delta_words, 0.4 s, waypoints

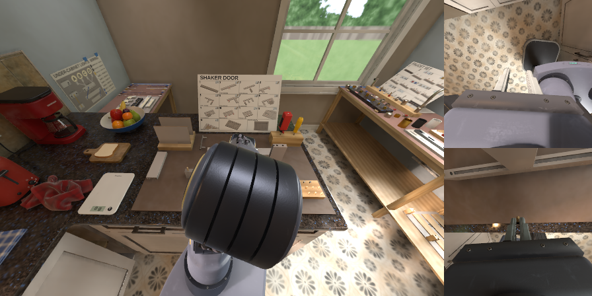R 31 535 335, -12 99 5, 99 13 -2, 6. L -314 468 -331, 0 100 0, 28 0 96, 36. Base. Head -73 45. Camera 1594, 0 70 71, 100 0 0

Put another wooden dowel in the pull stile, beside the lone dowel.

R left 140 up 2 away 60 tipnear 3 tipright 1 close 6 L right 0
